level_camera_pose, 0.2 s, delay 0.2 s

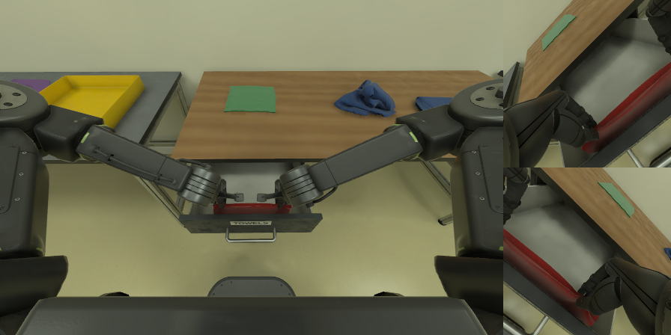R 86 481 239, 0 98 -21, 0 21 98, 1, tips 12 28 105, 18 42 105, 4 42 105, -11 38 102, -23 72 92. L -92 481 240, 0 98 -21, 0 -21 -98, 2, tips 13 -27 105, 19 -42 105, 7 -42 106, -11 -39 102, -23 -40 92. Base. Head 0 52. Camera 1269, 0 79 62, 100 0 0
R522620310500598479500521598001t500500500i500500500m500500500r500500500l500500500 L477620310500598479500479402002t500500500i500500500m500500500r500500500l500500500 B500500500 E500500

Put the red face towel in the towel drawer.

R522627313500598482499518598000t505535482i497481490m501491495 L477627313500598482500482402000t504464481i496519490m497510495l500499500
